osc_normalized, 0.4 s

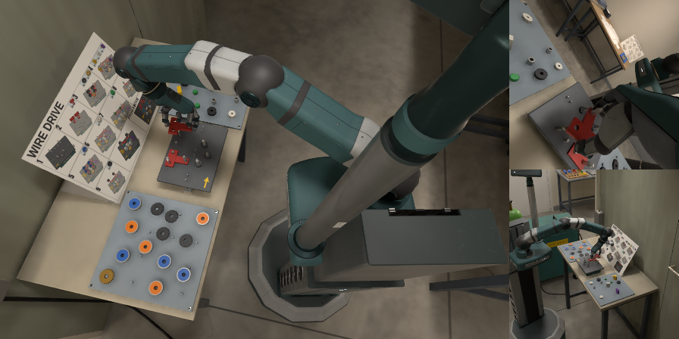R 301 499 1000, -22 11 -97, -11 -99 -9, 43, tips 15 6 124, 15 85 125, 6 44 66. Base. Camera -196 330 1827, 39 -5 -92, -2 -100 5

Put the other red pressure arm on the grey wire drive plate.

[-0.023, 0.010, -0.130, -0.125, -0.079, -0.145, 0.41, 0.000, 0.000, 0.000, 0.000, 0.000, 0.000, 0.000, 0.000, 0.000, 0.000, 0.000, 0.000]
